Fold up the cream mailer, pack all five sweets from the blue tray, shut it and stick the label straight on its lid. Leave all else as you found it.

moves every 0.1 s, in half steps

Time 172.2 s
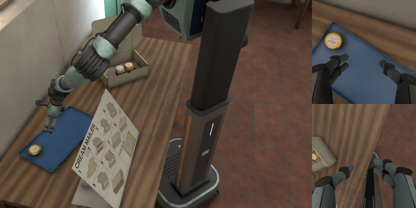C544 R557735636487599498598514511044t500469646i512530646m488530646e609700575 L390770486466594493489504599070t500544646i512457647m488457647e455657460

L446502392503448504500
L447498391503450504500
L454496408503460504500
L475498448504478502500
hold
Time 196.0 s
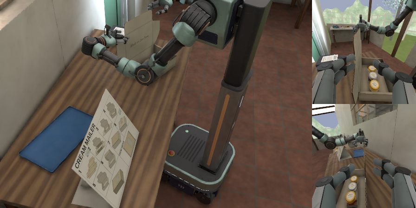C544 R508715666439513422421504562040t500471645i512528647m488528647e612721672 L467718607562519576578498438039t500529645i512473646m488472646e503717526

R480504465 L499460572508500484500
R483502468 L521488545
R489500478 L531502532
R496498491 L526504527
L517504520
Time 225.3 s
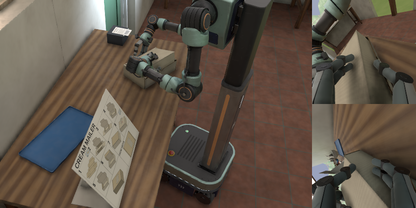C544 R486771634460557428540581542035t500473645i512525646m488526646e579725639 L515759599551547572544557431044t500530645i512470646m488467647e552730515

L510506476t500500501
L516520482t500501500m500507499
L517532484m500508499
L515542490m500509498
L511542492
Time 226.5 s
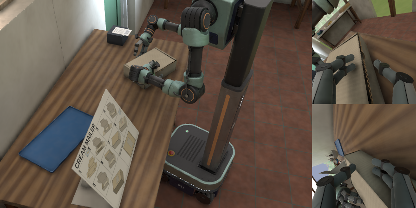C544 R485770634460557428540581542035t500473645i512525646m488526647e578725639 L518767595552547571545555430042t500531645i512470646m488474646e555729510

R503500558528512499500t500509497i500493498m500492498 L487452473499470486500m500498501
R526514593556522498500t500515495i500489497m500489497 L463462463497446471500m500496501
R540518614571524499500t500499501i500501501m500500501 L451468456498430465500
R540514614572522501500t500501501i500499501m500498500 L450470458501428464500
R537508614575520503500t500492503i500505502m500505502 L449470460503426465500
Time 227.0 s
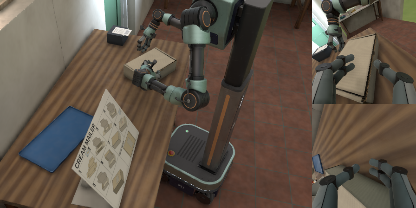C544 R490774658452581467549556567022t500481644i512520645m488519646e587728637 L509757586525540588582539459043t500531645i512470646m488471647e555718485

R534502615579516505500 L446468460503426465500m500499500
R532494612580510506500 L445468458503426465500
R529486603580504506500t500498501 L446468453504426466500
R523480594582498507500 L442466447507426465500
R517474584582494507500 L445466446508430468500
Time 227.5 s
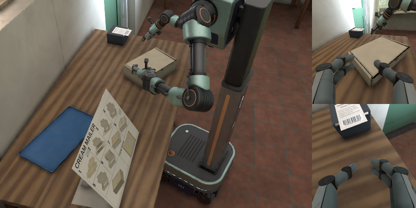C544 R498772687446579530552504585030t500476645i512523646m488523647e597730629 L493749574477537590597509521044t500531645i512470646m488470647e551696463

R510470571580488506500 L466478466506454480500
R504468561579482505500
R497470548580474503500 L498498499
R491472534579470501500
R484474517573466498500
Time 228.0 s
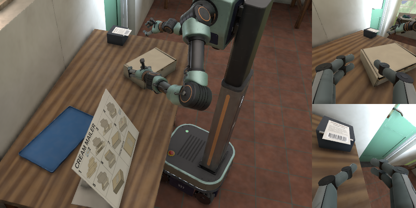C544 R497763703434542562538447576030t500476646i512523646m488523647e604731626 L488746570463538585592499540044t500531645i512470646m488470647e548690459

R478478504571462494500
R473486490566458490500
R473492483561458487500
R482496486541470490500
R492498494521484495500
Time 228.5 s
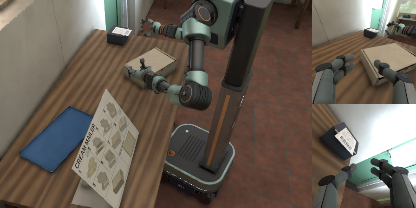C544 R490760701417516553510411544030t500476646i512523646m488523647e606731631 L488746570463538585592500540044t500531645i512470646m488470647e548690459

R497502494510490498500
R497504494506492497500
R497502494506494497500
R497500496505494496500
R497500496505494496500
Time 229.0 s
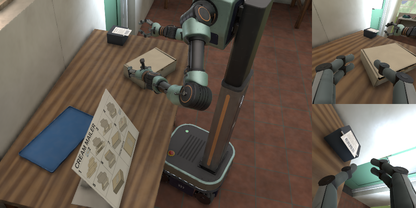C544 R489761699414515548505407537030t500476646i512523646m488523647e606731632 L488746569463538585592500540044t500531645i512470646m488470647e548690459

R497500496507492495500
R498500495507492495500
R498500495506492497500
R498500495506494497500
R497500496506494497500
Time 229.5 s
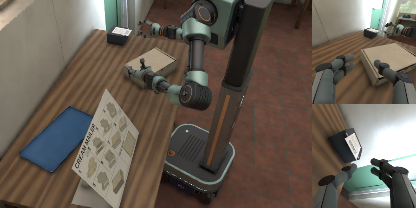C544 R488761698411515544500405531030t500476646i512523646m488523647e606731633 L488746569463538585592500540044t500531645i512470646m488470647e548690459

R496500495506494497500
R497500496506494497500
R497502494509492496500
R490510481520480488500
R477522466533464477500
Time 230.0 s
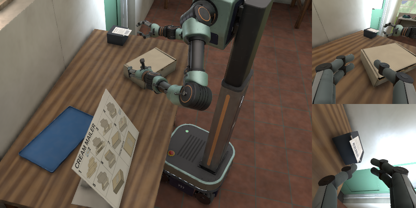C544 R486762695408516537492403521030t500476646i512523646m488523647e605731634 L488746569463538585592500540044t500531645i512470646m488470647e548690459

R480522469530466477500
R490512484515482488500
hold
hold
R503498499500500500500
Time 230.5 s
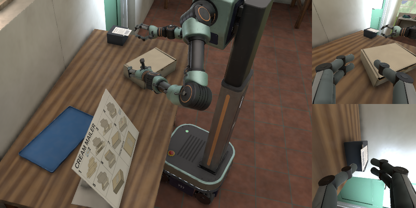C544 R483765691406521525480402506030t500476646i512523646m488523647e603731636 L488746569463538585592500540044t500531645i512470646m488470647e548690459

hold
R498502504
R484514514500502500500
R467524523500504500500
R462518521
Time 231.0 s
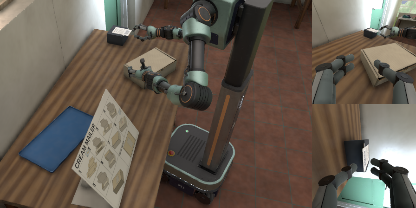C544 R479768693406521526480402506030t500476646i512523646m488523647e599730639 L488746569463538585592500540044t500531645i512470646m488470647e548690459

R463506514 L502498501
R468500510
R473498508
R485498503
hold
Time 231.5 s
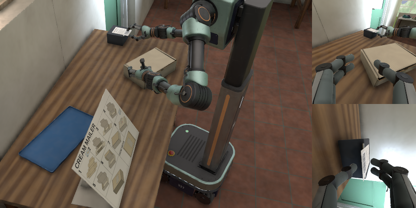C544 R471769696406521527480402506030t500476646i512523646m488523647e590728642 L488746570463538585592500540044t500531645i512470646m488470647e548690459

R502500501
hold
hold
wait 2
R504496500
hold
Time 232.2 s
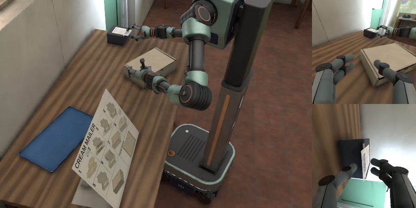C544 R471769696406521527479402506030t500476646i512523646m488523647e590728642 L488746570463538585592500540044t500531645i512470646m488470647e548690459

hold
R504498500
hold
Rt500501500m500499500
Rt500505500i500496500m500495500
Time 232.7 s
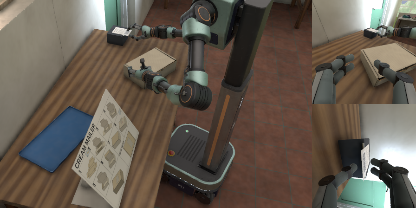C544 R471769696406521527479402506029t500476646i512523646m488522647e590728642 L488746570463538585592500540044t500531645i512470646m488470647e548690459

Rt500505500
Rt500505500i500496500m500495500
Rt500505500i500496500m500495500
Rt500505500i500496500m500495500
Rt500505500i500496500m500495500
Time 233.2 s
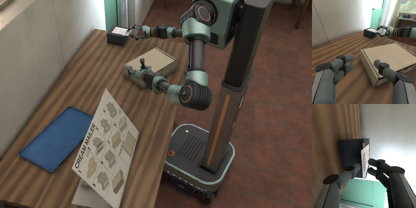C544 R471769696406521527479402506015t500484646i512517646m488515647e590728642 L488746570463538585592500540044t500531645i512470646m488470647e548690459

Rt500505500i500496500m500495500
Rt500505500i500496500m500495500
Rt500505500i500496500m500495500
Rt500505500i500496500m500495500
Rt500505500i500496500m500495500
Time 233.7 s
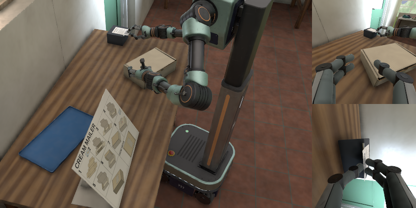C544 R471769696406521527479402506001t500492646i512511646m488508647e590728642 L488746570463538585592500540044t500531645i512470646m488470647e548690459

Ri500496500m500496500
Rt500500499i500496500m500499499
Rt500500499i500495500
Rt500503499i500499500m500497499
Rt500509497i500498498m500493498
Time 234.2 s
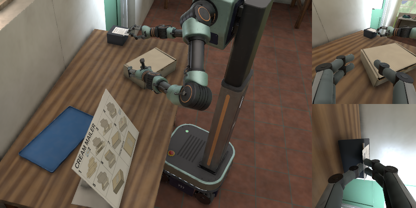C544 R471769696406521527479402506000t500492646i512507647m488507647e590728642 L488746570463538585592500540044t500531645i512470646m488470647e548690459

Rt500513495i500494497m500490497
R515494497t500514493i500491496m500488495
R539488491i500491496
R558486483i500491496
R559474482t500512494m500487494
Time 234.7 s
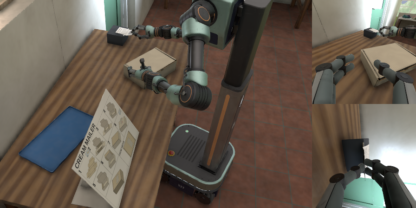C544 R479767693406522527479402506000t500495645i512508646m488507647e598730639 L488746570463538585592500540044t500531645i512470646m488470647e548690459

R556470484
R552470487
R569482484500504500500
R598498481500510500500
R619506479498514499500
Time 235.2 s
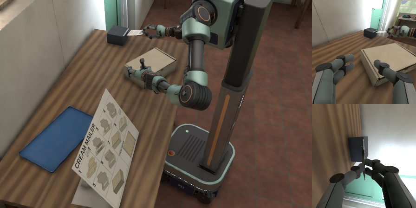C544 R499764689408523531479403507000t500495645i512508646m488507647e616731632 L488746570463538585592500540044t500531645i512470646m488470647e548690459

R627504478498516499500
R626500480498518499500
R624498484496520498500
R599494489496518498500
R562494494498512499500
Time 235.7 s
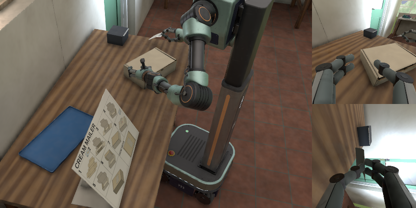C544 R529764685414525544479403513000t500495645i512508646m488507647e643724623 L488746569463538585592500540044t500531645i512470646m488470647e548690459

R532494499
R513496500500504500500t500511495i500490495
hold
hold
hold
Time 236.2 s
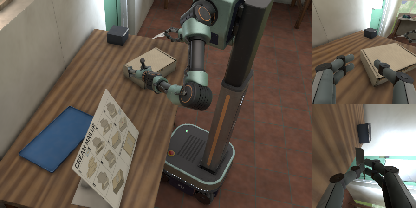C544 R531763685415525546479403514000t500495645i512507646m488506647e647722621 L488746569463538585592500540044t500531645i512470646m488470647e548690459

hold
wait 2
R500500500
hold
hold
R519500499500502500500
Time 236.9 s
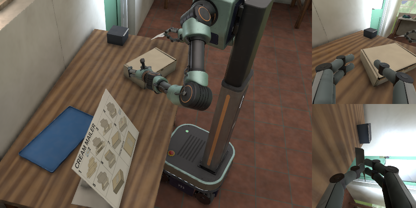C544 R531763685415525546479403514000t500495645i512507646m488506647e646722621 L488746569463538585592500540044t500531645i512470646m488470647e548690459

R539498495498506499500
R561496491498512499500
R573490491499516497500
R576482497497520496500
R577474504496524495500
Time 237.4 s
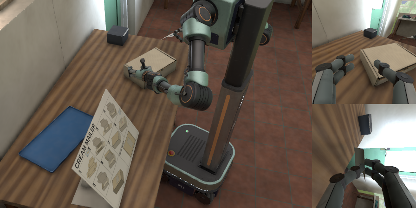C544 R549761684422528556479404518000t500495645i512507646m488506647e657715617 L488746569463538585592500540044t500531645i512470646m488470647e548690459

R569468511496526495500
R554458522496530495500
R540448532496534495500
R521434545496540495500
R506420557495544493500
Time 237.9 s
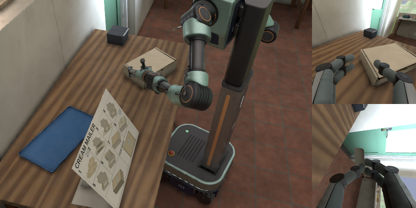C544 R560748692443534575482406528000t500495645i512507646m488506647e664709615 L488746569463537585592500540044t500531645i512470646m488470647e548690459

R498416564491554491500
R499422563489558490500
R499448540492542494500
R500476518497520496500
hold
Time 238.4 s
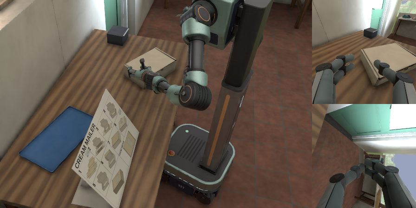C544 R560735702473541587487409539000t500495645i512507646m488506647e645721611 L488746569463538585592500540044t500531645i512470646m488470647e548690459

R504498502
hold
B498504506
B493512518
B486522533
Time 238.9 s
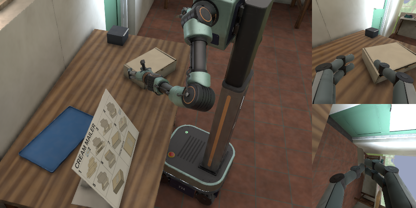C544 R556735699470541586486409539000t500495645i512507646m488506647e643721610 L488746564460538583590500543044t500531645i512470646m488470647e550690456

B479531547
B475538557
B471544567
B468548574
B467548575
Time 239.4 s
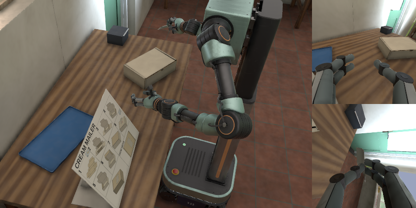C544 R531735660451541577478409534000t500494645i512507646m488506647e636721595 L496746512442538572578500563044t500531645i512470646m488470647e578690425

B466548575
B469544569
B473540563
B479532551
Rt500510496i500489495m500487494 B484525538
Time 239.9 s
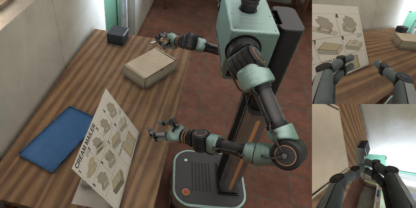C544 R516734618435540564471409528000t500494645i512507646m488506647e632721578 L515746466427537558562500578044t500531645i512470646m488470647e617690399

B490515523
hold
hold
hold
hold
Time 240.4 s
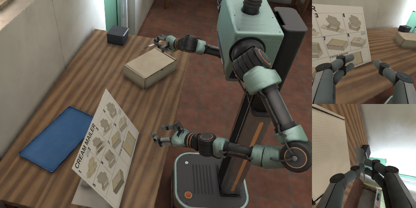C544 R514735614433541562470409528000t500494645i512507646m488506647e632721575 L517746463426538556560500580044t500531645i512470646m488470647e624690396

hold
hold
hold
hold
hold
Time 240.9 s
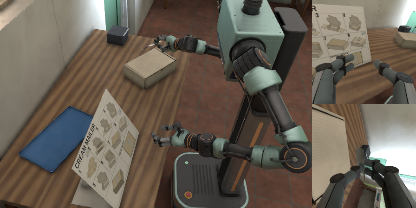C544 R515735613433541562470409528000t500494645i512507646m488506647e632721575 L517746462426538556560500580044t500531645i512470646m488470647e624690396

R503538508500502500500
R505572512499504502500
R504570509
R502548505
R501538503
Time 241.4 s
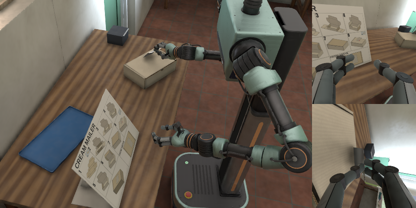C544 R515748615434540563471409528000t500494646i512507646m488506647e633721577 L517746462426538556560500580044t500531645i512470646m488470647e624690396

R503534499499500497500
R508536493497500496500
R513538489494500495500
R515538490486500488500
R512534490482500482500
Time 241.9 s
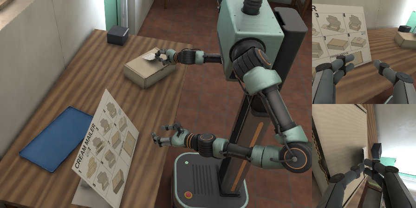C544 R518758613437549561465413534000t500494646i512507646m488506647e633721575 L517746462426538556560500580044t500531645i512470646m488470647e624690396

R508526493482500482500
R505516496485500485500
R503508499491500491500
hold
hold
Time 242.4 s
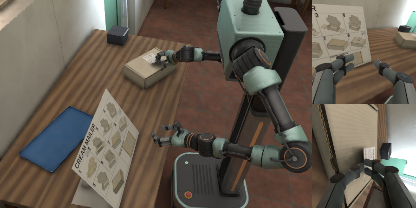C544 R519762612442559556458419541000t500494646i512507646m488506647e632721579 L517746462426538556560500580044t500531645i512470646m488470647e624690396

hold
R494486508496500495500t500506498i500495498m500494497
R485478515487500486500t500501500i500500501m500499500
R484486517473500474500t500498500i500502500m500502500
R486500513461500462500t500497500i500502500m500503500
